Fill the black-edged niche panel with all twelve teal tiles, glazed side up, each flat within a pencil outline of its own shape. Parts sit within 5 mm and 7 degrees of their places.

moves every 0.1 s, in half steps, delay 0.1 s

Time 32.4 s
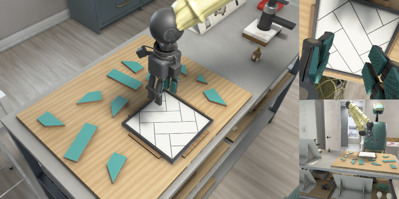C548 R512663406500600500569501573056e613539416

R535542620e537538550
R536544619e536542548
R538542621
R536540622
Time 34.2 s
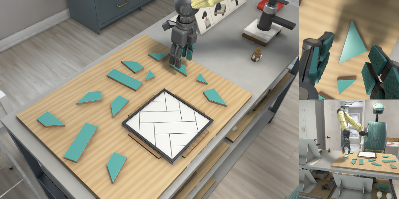C548 R532684470500600500569500572056e632565441

hold
R499498498
hold
R502500499
R504508502e504508505
R507518505e502512509
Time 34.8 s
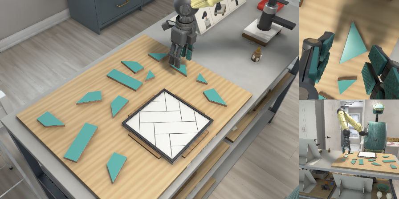C548 R532684470500600500569500572056e631564441

R509526508e499512508
R509530508500502500500e497512508
R507532505e494514508
R503528503e492512507
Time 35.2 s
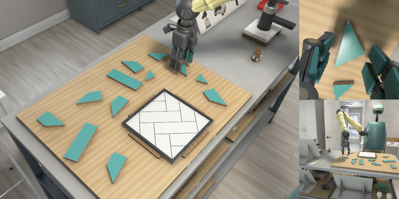C548 R534689471500600500570500572056e631567443

R500520500e494508505
R499510498e497504503
R500504497e498502501
hold
